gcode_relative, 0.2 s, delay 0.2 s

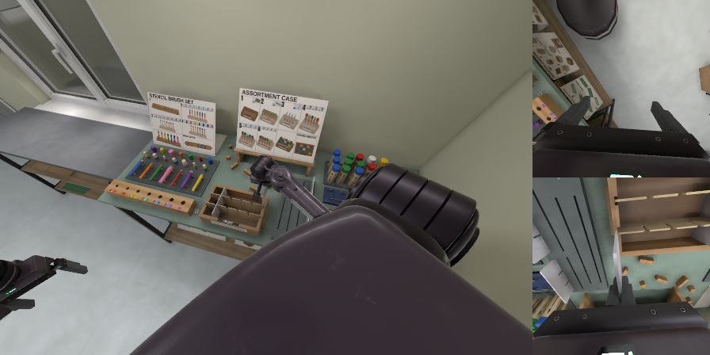R 439 -337 959, 17 -25 -95, 82 57 0, 2. L 510 343 1067, 0 0 -100, 0 100 0, 110. Base. Head -41 54. Camera 110 -47 1632, 44 -38 -81, -65 -76 0

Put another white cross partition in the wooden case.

T1 G91 G1 X21.3 Y41.9 Z0.0 A0.0 B0.0 C0.0 S0.5
T2 G91 G1 X0.1 Y0.3 Z-0.1
